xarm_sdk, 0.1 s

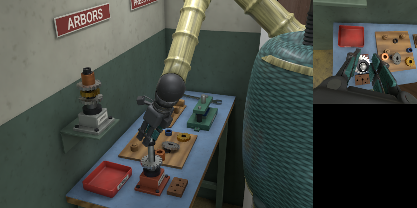R 444 255 205, 45 5 -89, 11 -99 0, 33. Camera -290 872 774, 67 -61 -42, -68 -73 -3
arm.set_servo_cartesian([444.0, 254.9, 205.4, -179.9, -27.1, 6.2])
arm.set_gripper_position(250)

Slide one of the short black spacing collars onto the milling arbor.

arm.set_servo_cartesian([443.8, 254.5, 181.4, -179.9, -27.2, 6.2])
arm.set_gripper_position(221)
